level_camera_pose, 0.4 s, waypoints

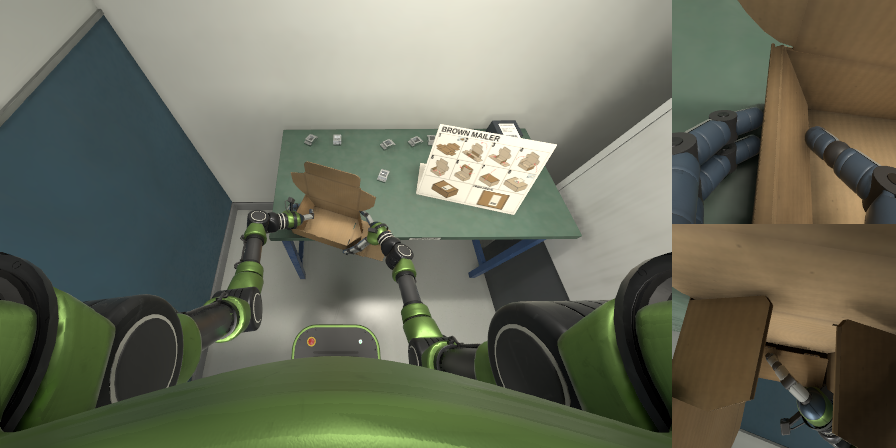R 64 876 439, -77 50 39, -30 26 -92, 126, tips 0 -91 136, 12 94 134, -12 94 134. L -130 878 534, 35 61 71, 93 -11 -36, 30, tips 0 24 146, 12 -23 147, -12 -24 147. Base. Head 0 62. Camera 912, 0 88 47, 100 0 0
R516719360423550539470526408126t500500500i500500500m500500500 L468720383535561571593489464030t500500500i500500500m500500500 B500500500 E500500

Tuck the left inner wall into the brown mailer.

R516719360423551539471527408126t500504502i500497503m500499501 L468720383536560572592489464027t500499500i500502500m500503499
